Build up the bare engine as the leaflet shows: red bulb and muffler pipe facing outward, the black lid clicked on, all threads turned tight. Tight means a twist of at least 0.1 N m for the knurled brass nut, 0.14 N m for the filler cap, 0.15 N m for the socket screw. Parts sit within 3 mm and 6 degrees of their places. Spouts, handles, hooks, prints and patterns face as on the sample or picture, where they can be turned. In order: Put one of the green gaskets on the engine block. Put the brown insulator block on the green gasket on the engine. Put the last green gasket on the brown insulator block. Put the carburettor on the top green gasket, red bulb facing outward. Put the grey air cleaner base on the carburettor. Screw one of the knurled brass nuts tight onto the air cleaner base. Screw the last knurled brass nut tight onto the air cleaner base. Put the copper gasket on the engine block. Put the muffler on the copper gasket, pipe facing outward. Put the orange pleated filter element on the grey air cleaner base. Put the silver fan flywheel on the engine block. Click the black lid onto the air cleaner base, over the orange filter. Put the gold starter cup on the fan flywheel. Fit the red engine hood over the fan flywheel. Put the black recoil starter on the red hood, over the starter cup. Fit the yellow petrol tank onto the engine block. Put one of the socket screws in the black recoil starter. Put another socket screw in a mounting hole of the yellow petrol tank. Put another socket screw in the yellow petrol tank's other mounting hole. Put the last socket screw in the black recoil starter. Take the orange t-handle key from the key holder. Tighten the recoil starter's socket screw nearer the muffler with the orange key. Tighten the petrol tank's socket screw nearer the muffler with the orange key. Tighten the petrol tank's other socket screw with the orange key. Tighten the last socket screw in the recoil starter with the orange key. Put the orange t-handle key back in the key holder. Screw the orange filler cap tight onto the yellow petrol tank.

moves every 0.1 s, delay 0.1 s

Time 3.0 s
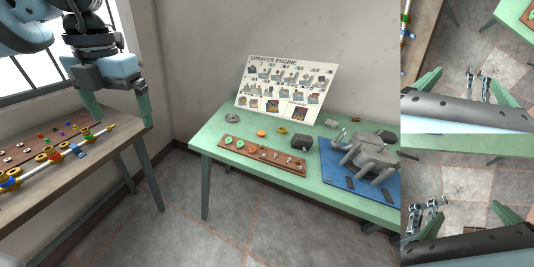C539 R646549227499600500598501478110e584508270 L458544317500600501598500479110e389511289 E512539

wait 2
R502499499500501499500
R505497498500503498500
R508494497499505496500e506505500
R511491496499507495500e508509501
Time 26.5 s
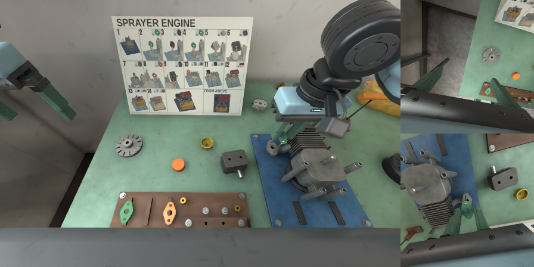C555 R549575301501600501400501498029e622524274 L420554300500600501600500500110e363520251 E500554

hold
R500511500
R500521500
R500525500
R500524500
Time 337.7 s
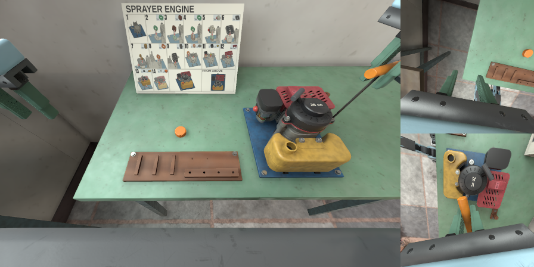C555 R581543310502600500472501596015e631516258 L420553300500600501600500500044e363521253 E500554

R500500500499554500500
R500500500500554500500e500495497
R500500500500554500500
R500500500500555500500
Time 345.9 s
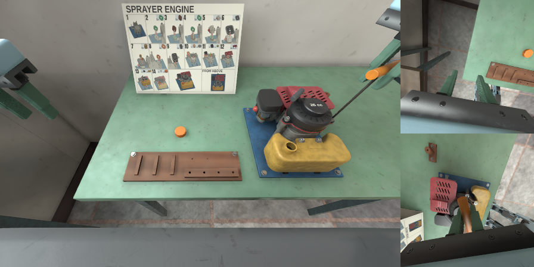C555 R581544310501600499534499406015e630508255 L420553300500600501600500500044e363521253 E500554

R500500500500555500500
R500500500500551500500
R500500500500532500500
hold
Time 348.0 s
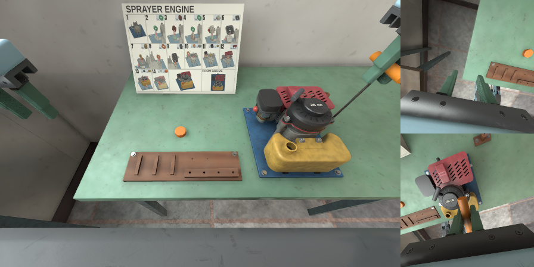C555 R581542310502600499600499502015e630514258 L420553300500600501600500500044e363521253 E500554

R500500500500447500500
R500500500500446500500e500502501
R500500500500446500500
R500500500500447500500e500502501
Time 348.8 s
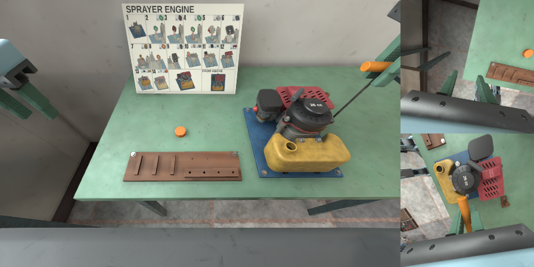C555 R581542310501600499494501600015e631517260 L420553300500600501600500500044e363521253 E500554

R500500500500446500500
R500500500500446500500
R500500500500447500500e499502502
R500500500500447500500e500498499
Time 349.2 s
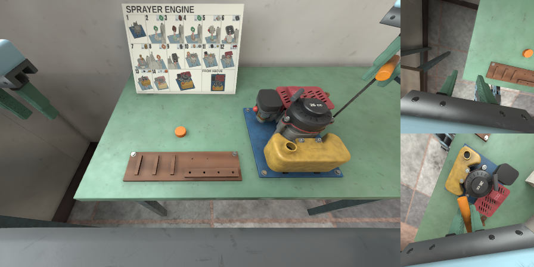C555 R581542310501600499424502564015e630519261 L420554301500600501600500500044e363522253 E500554

R500499500500447500500
R500500500500450500500e500496498
R500501501500469500500
R500501500500489500500
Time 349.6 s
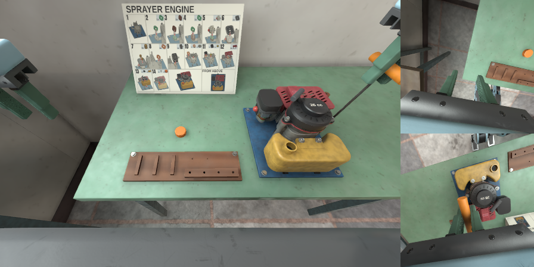C555 R581542310502600499400502492015e630518260 L420553300500600501600500500044e363521253 E500554

R500504500
R500505500
hold
R500501500
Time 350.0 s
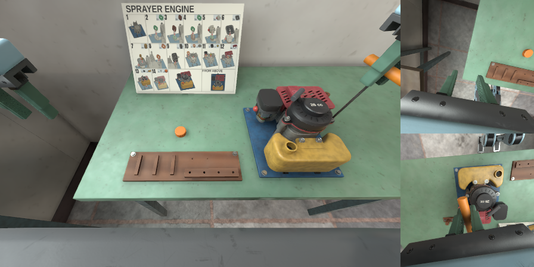C555 R581543310502600499402502482015e631518260 L420553300500600501600500500044e363521253 E500554

hold
hold
R500500500500523500500
R500500500500545501500e501496497
R500500500500553501500
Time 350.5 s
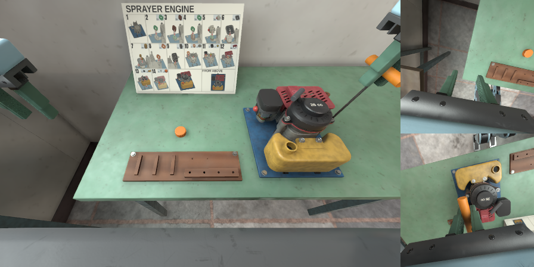C555 R581544311502600499400502506015e631518260 L420553300500600501600500500044e363521253 E500554

R500500500500554500500
R500500500500554500500e500495497
R500500500500554500500
R500500500500555500500
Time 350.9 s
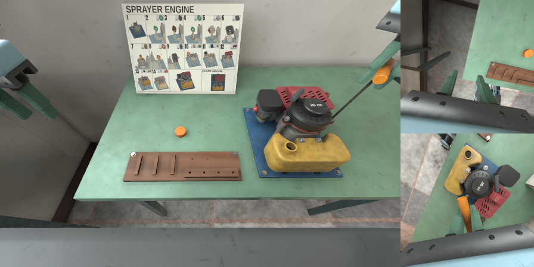C555 R581544311501600499435501576015e631516259 L420554300500600501600500500044e363521253 E500554

R500500500500555500500e500493496
R500500500500555500500
R500500500500554500500
R500500500500554500500
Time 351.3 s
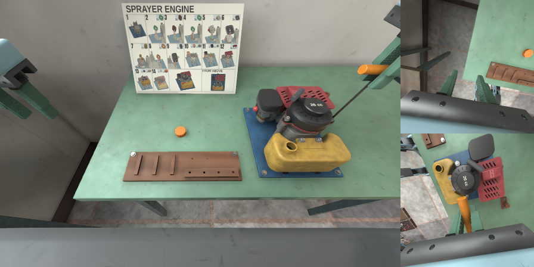C555 R581544311501600500512500599015e631513257 L420553300500600501600500500044e363521253 E500554

R500500500500555500500e500494497
R500500500500555500500
R500500500500554500500
R500500500500554500500e499494497
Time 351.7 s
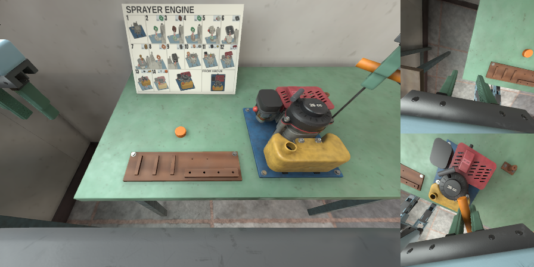C555 R581544311502600500581499559015e631512257 L420554301500600501600500500044e363522253 E500554

R500500500500555500500
R500500500500555500500
R500500500500554500500e499495498
R500500500500554501500
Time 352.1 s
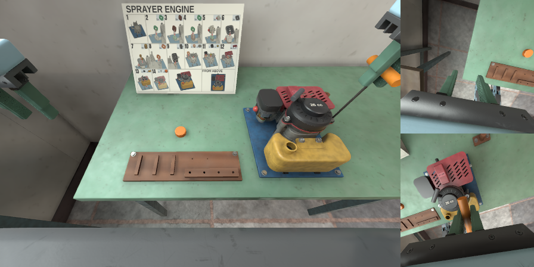C555 R581544310502600499598498480015e630510256 L420553300500600501600500500044e363521253 E500554

R500500500500555500500
R500500500500555500500
R500500500500555500500
R500500500500554500500
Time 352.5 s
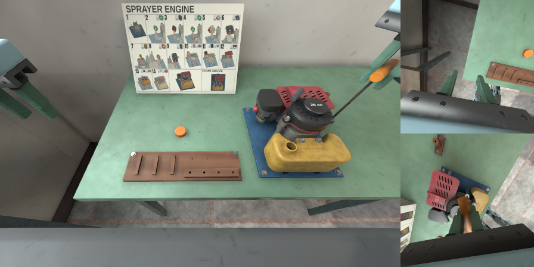C555 R581544310502600499552498415015e630508255 L420553300500600501600500500044e363521253 E500554

R500500500500554500500e501503501
R500500500500555500500
R500500500500551500500
R500500500501532500500
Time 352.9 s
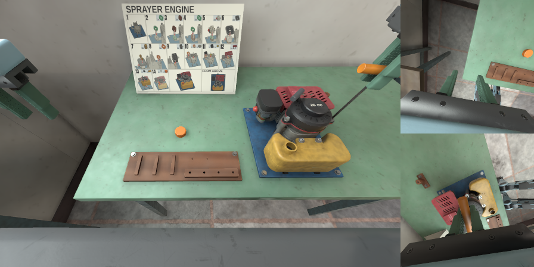C555 R581544310501600499473499404015e630509255 L420554300500600501600500500044e363521253 E500554

hold
hold
R500500500500500500500
R500499500500499500500
R500496500500494500500
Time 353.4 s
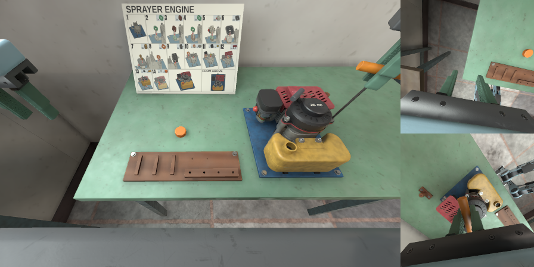C555 R581544310502600499456500410015e630509255 L420554300500600501600500500044e363522253 E500554

R500494500500486500500
R500496500500471500500
R500499500500457500500
R500500500500451500500e500503502
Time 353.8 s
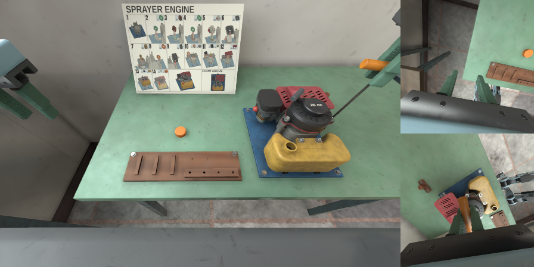C555 R581542310501600500479500402015e630509255 L420554300500600501600500500044e363521253 E500554

R500500500500450500500
R500500500500450500500
R500501500500450499500e500503502
R500500500500450500500
